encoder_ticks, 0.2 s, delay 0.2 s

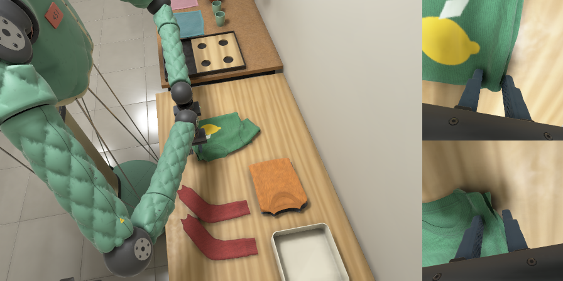R joints 26 45 -75 117 32 -80 -18, 457 -143 41, 6 0 -100, -100 0 -6, 28. L joints 41 31 -94 113 36 -81 -2, 453 0 42, 6 0 -100, -100 0 -6, 28. Torso joints 931. Base. Camera 486 -799 1073, 3 56 -83, 99 -16 -6
2344,2557,1190,3385,2417,1139,1840,28,2518,2400,978,3329,2455,1126,2022,28,931,0,0,2048

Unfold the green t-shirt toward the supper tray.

2348,2566,1211,3414,2450,1103,1875,28,2547,2409,992,3348,2507,1108,2012,28,931,0,0,2048
